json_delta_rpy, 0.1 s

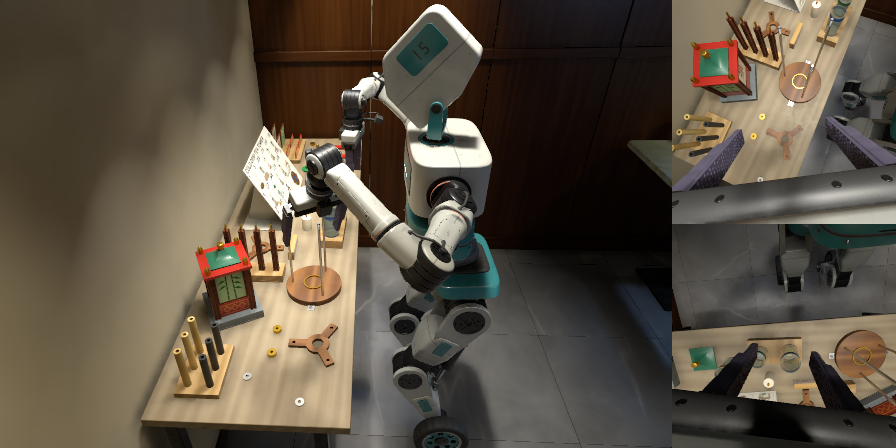R 307 -204 288, -1 1 -100, 24 97 0, 81. L 404 283 376, 18 -32 -93, -87 -50 0, 128. Base. Camera 278 1254 1060, 6 -83 -56, -100 -5 -3

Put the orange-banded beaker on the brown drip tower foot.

{"right": {"position": {"x": 9.8, "y": -16.7, "z": -13.4}, "rotation": {"roll": 0.0, "pitch": -0.2, "yaw": -3.8}, "grip": 0.60}}
